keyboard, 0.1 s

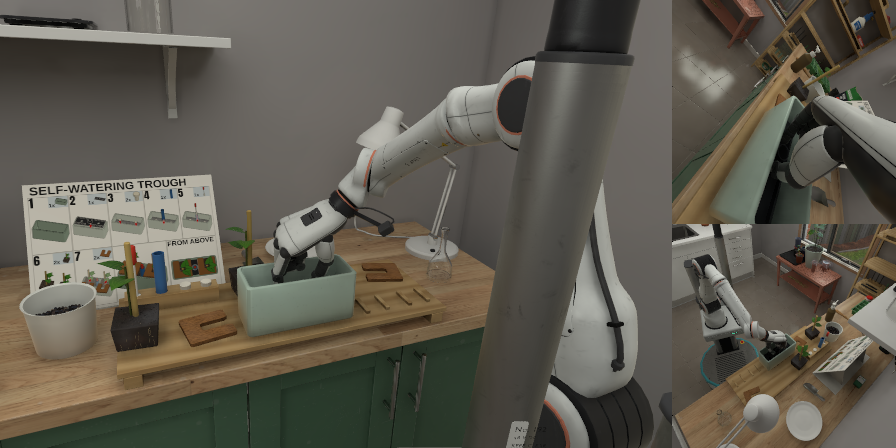R -59 466 852, -11 97 22, -92 -2 -38, 23, tips 22 35 176, 21 97 178, 9 62 94, -14 60 83, -31 57 75. Base. Camera 579, 2 35 94, 100 -5 0

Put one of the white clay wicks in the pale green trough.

> middle 0 0 -2
